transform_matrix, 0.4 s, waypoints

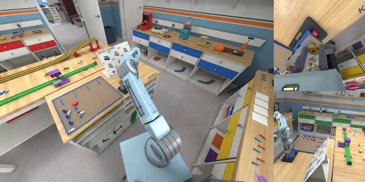R 716 -91 141, 0 0 -100, -14 -99 0, 33. Base. Camera 13 157 696, 62 -24 -75, -35 -93 0
matrix: 0.990 -0.143 -0.001 0.716 -0.143 -0.990 -0.002 -0.091 0.000 0.002 -1.000 0.141; gripper: 0.033
base: 0.000 0.000 0.000

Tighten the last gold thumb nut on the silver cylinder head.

matrix: 0.739 0.673 0.003 0.729 0.673 -0.739 -0.001 -0.087 0.001 0.003 -1.000 0.141
